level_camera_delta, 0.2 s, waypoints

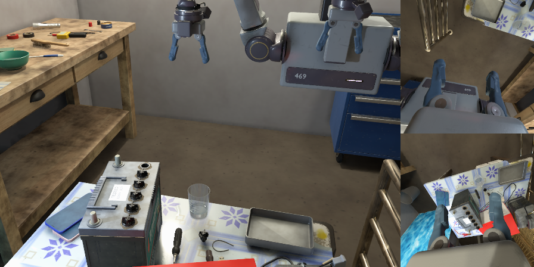R -26 274 900, 0 100 0, 97 0 -23, 72. L 329 229 844, 0 100 0, -97 0 23, 72. Base. Camera 699, 0 48 88, 100 -1 0

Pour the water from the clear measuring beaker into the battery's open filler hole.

hold
